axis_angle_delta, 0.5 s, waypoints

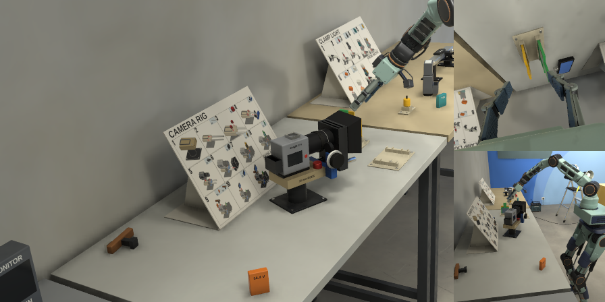R 631 -461 151, 64 0 -77, 1 100 1, 84. Base. Camera -191 1514 870, 53 -76 -38, -84 -54 -10

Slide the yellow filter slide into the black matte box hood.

position: 0.3 -0.1 -0.4; rotation: -0.26 -0.24 0.93 0.7; gripper: 2.4
base: 0.0 0.0 0.0
